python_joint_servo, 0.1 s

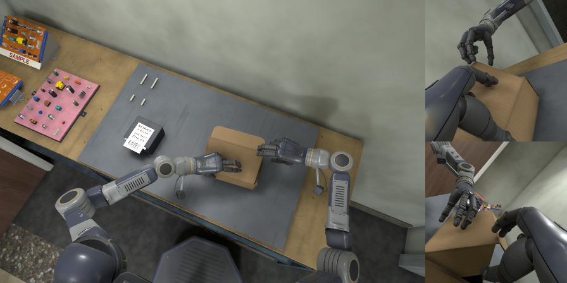R joints 38 59 -59 56 121 -84 -87, 555 -114 1042, 5 60 -80, -5 80 60, 57, tips 15 11 124, 23 82 125, 6 82 125, -10 40 66, -21 39 60. L joints 60 51 -99 98 103 -27 -54, 471 10 973, 21 -53 -82, -39 72 -57, 96, tips 15 10 124, 24 -100 126, 7 -104 125, -10 -40 66, -21 -39 60. Torso joints 644. Base. Camera 194 -28 1949, 36 12 -93, 32 -95 0
right.servo_j([0.666, 1.038, -1.024, 0.974, 2.108, -1.465, -1.522])
right.gripper.move(0.057)
right.move_thumb(0.015, 0.011, 0.124)
right.move_index(0.023, 0.082, 0.125)
right.move_middle(0.006, 0.082, 0.125)
right.move_ring(-0.010, 0.040, 0.066)
right.move_little(-0.021, 0.039, 0.060)
left.servo_j([1.039, 0.883, -1.734, 1.702, 1.797, -0.472, -0.939])
left.gripper.move(0.096)
left.move_thumb(0.015, 0.010, 0.124)
left.move_index(0.024, -0.100, 0.126)
left.move_middle(0.007, -0.104, 0.125)
left.move_ring(-0.010, -0.040, 0.066)
left.move_little(-0.021, -0.039, 0.060)
torso.move(0.644)
base.move(0.000, 0.000, 0.000)

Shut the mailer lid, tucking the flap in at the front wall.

right.servo_j([0.632, 1.150, -1.070, 0.973, 2.045, -1.430, -1.406])
right.move_thumb(0.015, 0.010, 0.124)
right.move_middle(0.006, 0.083, 0.125)
left.servo_j([1.034, 0.897, -1.743, 1.700, 1.813, -0.457, -0.943])
left.move_thumb(0.015, 0.011, 0.123)
left.move_index(0.024, -0.105, 0.124)
left.move_middle(0.007, -0.105, 0.126)
left.move_little(-0.022, -0.039, 0.059)
